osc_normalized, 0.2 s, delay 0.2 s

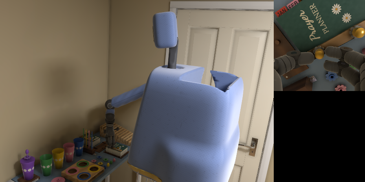R 726 -463 65, -1 1 -100, -84 55 1, 18, tips 0 -21 159, 15 19 160, -15 19 160. Base. Camera -346 992 1034, 48 -84 -26, -86 -51 6

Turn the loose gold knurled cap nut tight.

[0.004, 0.000, 0.002, 0.000, 0.000, 0.000, 0.90, 0.000, 0.012, 0.000, 0.000, -0.012, 0.000, 0.000, -0.012, 0.000, 0.000, 0.000, 0.000]
